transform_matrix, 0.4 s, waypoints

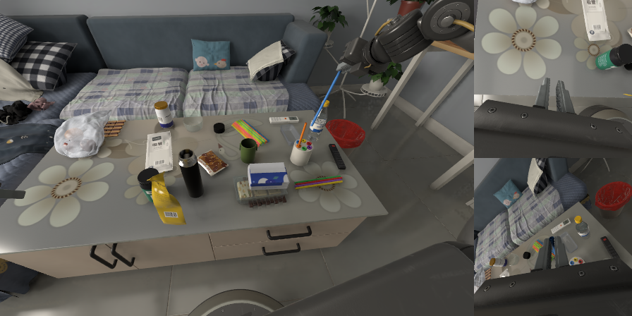R 624 -534 871, 79 -17 -59, -42 -85 -32, 8. L 560 447 685, 47 -18 -87, -35 -94 0, 14. Base. Camera 127 -24 1099, 67 -21 -71, -30 -95 0
right matrix: 0.443 -0.422 0.791 0.624 -0.504 -0.847 -0.169 -0.534 0.741 -0.324 -0.588 0.871; gripper: 0.008
left matrix: 0.812 -0.349 0.468 0.560 -0.301 -0.937 -0.178 0.447 0.501 0.003 -0.865 0.685; gripper: 0.014
base: 0.000 0.000 0.000

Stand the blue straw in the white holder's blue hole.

right matrix: 0.291 -0.038 0.956 0.640 -0.107 -0.994 -0.007 -0.489 0.951 -0.100 -0.294 0.893; gripper: 0.009
left matrix: 0.811 -0.349 0.469 0.560 -0.301 -0.937 -0.177 0.447 0.501 0.003 -0.865 0.685
